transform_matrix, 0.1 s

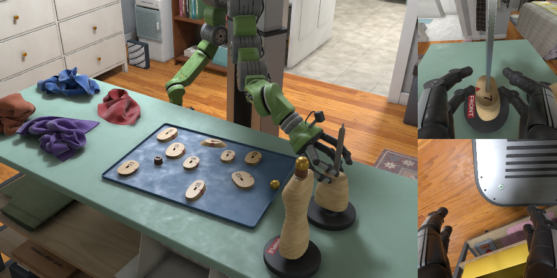R 179 -182 447, 0 0 -100, 0 100 0, 126, tips 18 -74 147, 18 74 147, -18 74 147, -18 -74 147. L 257 886 927, -26 83 -50, 95 30 0, 48, tips 18 32 146, 18 -32 147, -18 -29 146, -18 28 146. Base. Camera 1031 1576 1627, -43 -74 -52, -86 51 -1
right matrix: -1.000 0.000 -0.001 0.179 0.000 1.000 -0.001 -0.182 0.001 -0.001 -1.000 0.447; gripper: 0.126; thumb: 0.018 -0.074 0.147; index: 0.018 0.074 0.147; middle: -0.018 0.074 0.147; ring: -0.018 -0.074 0.147
left matrix: -0.151 0.953 -0.265 0.257 0.476 0.304 0.825 0.886 0.867 -0.002 -0.499 0.927; gripper: 0.048; thumb: 0.018 0.032 0.146; index: 0.018 -0.032 0.147; middle: -0.018 -0.029 0.146; ring: -0.018 0.028 0.146
base: 0.000 0.000 0.000

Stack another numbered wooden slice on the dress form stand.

right matrix: -1.000 0.000 -0.001 0.179 0.000 1.000 0.000 -0.182 0.001 0.000 -1.000 0.447
left matrix: -0.148 0.954 -0.261 0.263 0.477 0.300 0.826 0.868 0.866 -0.002 -0.499 0.934; gripper: 0.049; index: 0.018 -0.033 0.147; middle: -0.018 -0.031 0.146; ring: -0.018 0.030 0.146
